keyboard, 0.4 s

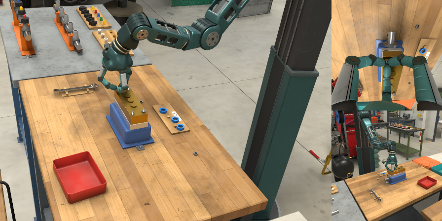R -99 687 1137, 6 100 3, 100 -6 -5, 9, tips 0 -14 136, 11 7 137, -10 5 136. Base. Camera 807, 5 55 83, 100 -9 0

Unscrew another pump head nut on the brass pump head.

> a1 r1 s1 q14 x9 thumb 0 1 -1 index -2 -1 -2 middle 3 -1 -2
